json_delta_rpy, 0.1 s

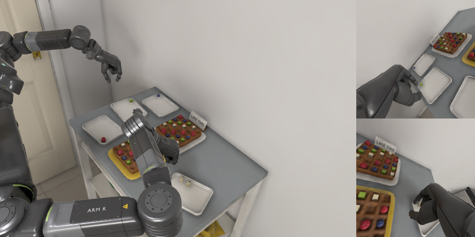R 507 -98 69, 0 1 -100, 96 -29 -1, 8, tips 15 30 125, 15 63 125, 7 43 74, -10 40 66, -21 39 60. L 491 338 175, 0 0 -100, -98 17 0, 9, tips 15 -30 125, 15 -64 126, 7 -44 74, -10 -40 66, -21 -39 60. Base. Camera 145 -672 827, 44 63 -63, 85 -53 6

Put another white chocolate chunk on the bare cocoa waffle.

{"right": {"position": {"x": 8.6, "y": -17.0, "z": -8.6}, "rotation": {"roll": 0.1, "pitch": 0.2, "yaw": -2.2}}}
